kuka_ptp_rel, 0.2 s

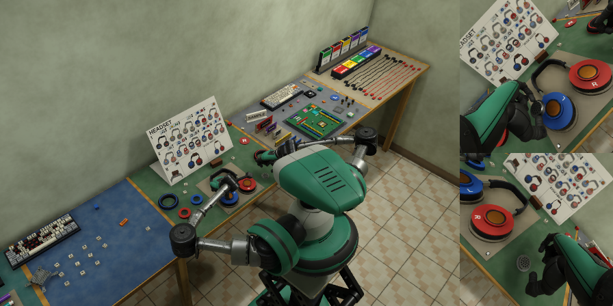R joints 113 80 -117 128 58 -49 46, 468 -245 31, 1 0 -100, 97 25 1, 29, tips 16 17 107, 16 77 108, 7 44 74, -10 40 66, -22 39 59. L joints 95 43 -92 121 51 -71 70, 484 37 62, 1 -2 -100, -97 26 -2, 21, tips 17 -22 107, 17 -70 108, 6 -45 63, -10 -43 56, -22 -42 51. Torso joints 221. Base. Camera -373 787 1426, 53 -49 -70, -68 -73 0

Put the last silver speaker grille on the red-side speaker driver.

R: PTP_REL {A1 0.03, A2 0.01, A3 0.01, A4 -0.01, A5 0.05, A6 -0.01, A7 -0.04}
R: GRIP(28.6)
L: PTP_REL {A1 0.08, A2 -1.81, A3 0.18, A4 -0.87, A5 0.00, A6 -0.70, A7 0.68}
L: GRIP(5.5)
